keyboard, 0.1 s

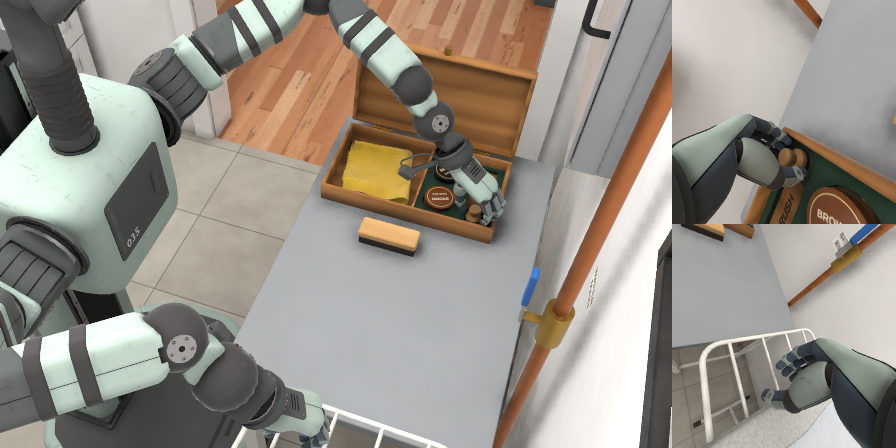R -55 875 361, -20 98 -3, 97 21 15, 30, tips 13 18 105, 17 61 106, 3 61 105, -11 61 102. L 258 1008 826, 13 99 5, -76 6 64, 33, tips 13 -16 105, 17 -62 105, 3 -62 105, -10 -62 102. Base. Camera 1049, 1 78 62, 100 -1 0

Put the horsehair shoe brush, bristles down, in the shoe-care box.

L> a1 r7
